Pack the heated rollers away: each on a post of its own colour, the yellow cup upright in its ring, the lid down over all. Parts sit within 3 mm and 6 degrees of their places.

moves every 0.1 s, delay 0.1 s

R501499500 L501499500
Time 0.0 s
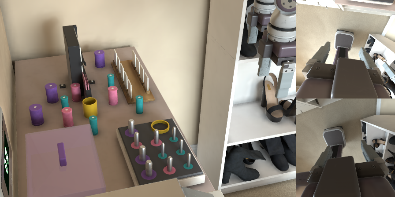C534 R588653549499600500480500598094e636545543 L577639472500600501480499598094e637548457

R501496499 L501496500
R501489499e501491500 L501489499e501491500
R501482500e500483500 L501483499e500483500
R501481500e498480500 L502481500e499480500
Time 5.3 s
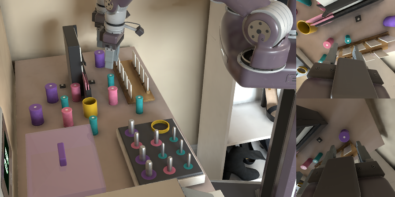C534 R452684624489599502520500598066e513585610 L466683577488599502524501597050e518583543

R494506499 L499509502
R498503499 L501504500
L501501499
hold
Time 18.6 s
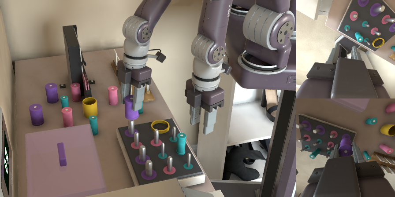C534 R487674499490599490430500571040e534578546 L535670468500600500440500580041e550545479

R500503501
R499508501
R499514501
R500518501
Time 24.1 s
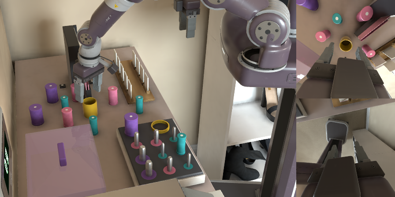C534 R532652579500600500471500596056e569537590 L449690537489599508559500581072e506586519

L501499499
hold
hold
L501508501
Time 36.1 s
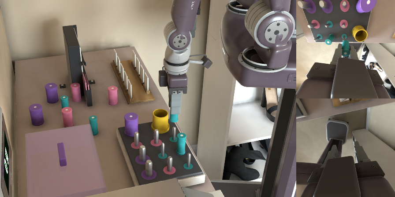C534 R533652578500600500471500596056e568536589 L519674493500600501488499599025e540550496

hold
hold
hold
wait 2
L500504499
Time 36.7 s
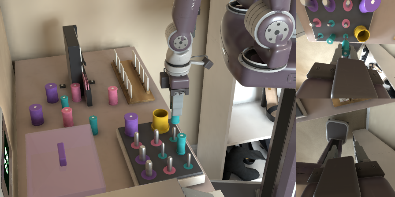C534 R532652578500600500471500596056e568536589 L519674492500600500487500599025e540550495

L499509498
L499514499
L500519500
L501522501
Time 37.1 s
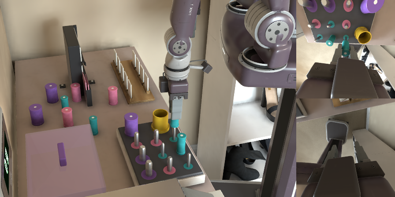C534 R533652578500600500471500596056e568536589 L519678492500600500487500599025e537553495

L501523500
Re499500500 L501519500e492518498
Re498500500 L501514500e499514499
L501508500e501508500
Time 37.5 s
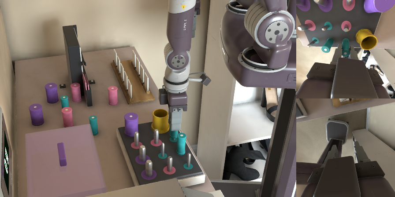C534 R532652578500600500471500596056e568536589 L519688492500600500486500599025e531562494

Re500501500 L501503500500500500515e503504500
Le502500500
hold
hold
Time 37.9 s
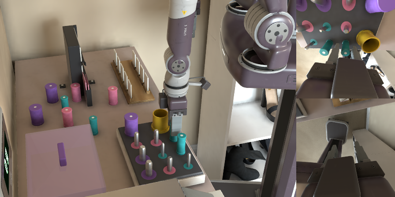C534 R532652578500600500471500596056e567536589 L519690492500600500487500599040e531564494

L500499501
L500494501
L501489500
L501481501
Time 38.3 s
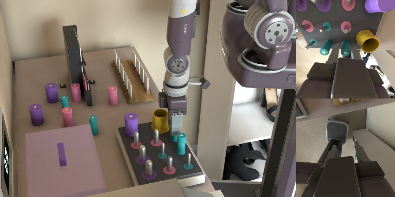C534 R532652578500600500471500596056e567536589 L519690492500600500487500599040e532563494

L497476504500502501500
L489481515500508500500
L479489527500513499518
L472496536500515499500
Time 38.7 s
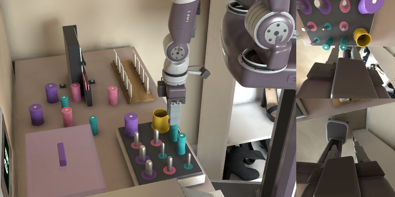C534 R533652578500600500471500596056e567536589 L517681495500600500492500600040e536557497

L468500541500516500500
L466502542501515501500
L466503543501514501500
L467503543501513500500
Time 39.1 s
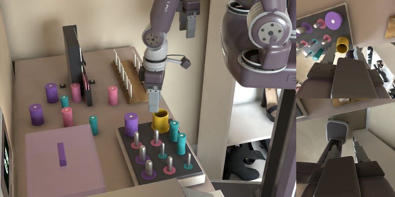C534 R532652578500600500471500596056e567536589 L503681511500600499515501599058e531559508

L467504543501511500500
L466505543501510501500
L466505543501509501500
L467505543501508500500
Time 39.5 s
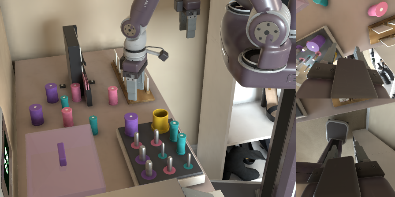C534 R532652578500600500471500596056e567536589 L488682530500600499532501595058e524567519

L468506541501507501500
L470506537501506501500
L474506532501505501500
L482507524
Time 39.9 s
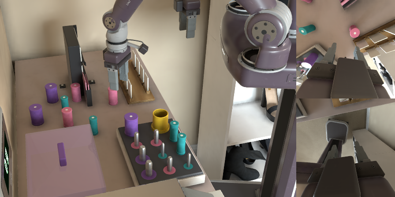C534 R532652579500600500471500596056e567536589 L473685548501600499542500591058e517578528

L489507515501502501500
L495506507
L499503501
L500501499
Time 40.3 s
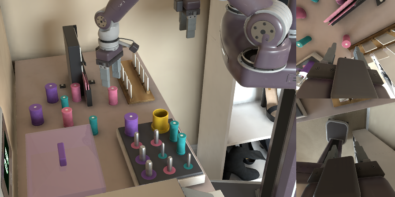C534 R532652579500600500471500596056e567536589 L468688555501600500545500589058e515585532

hold
hold
hold
L502509501
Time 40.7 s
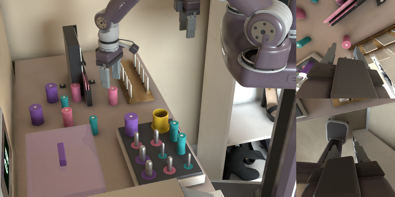C534 R532652579500600500471500596056e567536589 L467688555500600500545500589058e514585532

L503519502
L502524501
L501524500
L501518500
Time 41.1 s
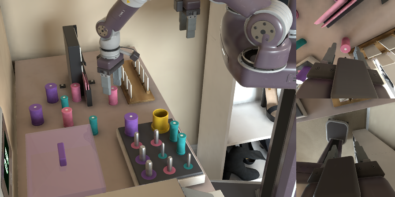C534 R532652579500600500471500596056e567536589 L468697556500600500545500589058e513590533

L501510500
hold
L501500499
L501499499500500500460
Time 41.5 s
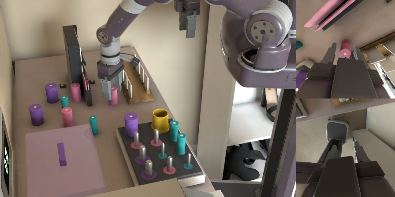C534 R532652579500600500471500596056e567536589 L468701556500600500545500589058e512595534

L501499499500500500460
L501499499500500500460
L501499499500500500490
L501498500500500500490
L501494500500500500490
